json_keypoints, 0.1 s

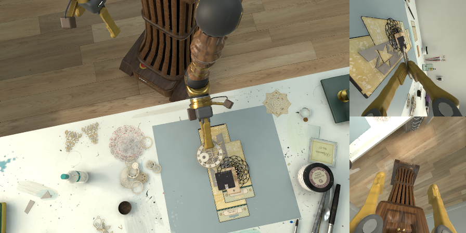R 429 41 275, 0 0 -100, 0 -100 0, 100. L 508 460 61, 67 66 -34, 24 24 94, 0. Camera 659 434 908, -19 -13 -97, -55 84 0
{"right": {"points": [428.7, 41.4, 394.5, 428.6, 101.3, 274.5, 428.5, -18.7, 274.6]}, "left": {"points": [427.6, 381.1, 101.7, 510.5, 462.8, 71.0, 505.7, 458.1, 52.0]}}

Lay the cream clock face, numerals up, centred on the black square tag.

{"right": {"points": [428.6, 41.5, 394.6, 428.6, 101.4, 274.5, 428.5, -18.6, 274.6]}, "left": {"points": [453.4, 441.0, 94.8, 536.5, 522.5, 63.8, 531.7, 517.8, 45.0]}}
